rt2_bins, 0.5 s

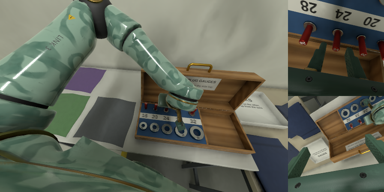R 295 -199 500, 12 1 -99, 0 100 1, 110. L 419 19 98, 41 12 -90, -26 97 1, 38. Base. Head 23 52. Camera 145 29 483, 57 24 -78, 39 -92 0

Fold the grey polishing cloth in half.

0 128 128 128 128 128 128 0 111 125 162 118 166 98 168 128 128 128 128 128
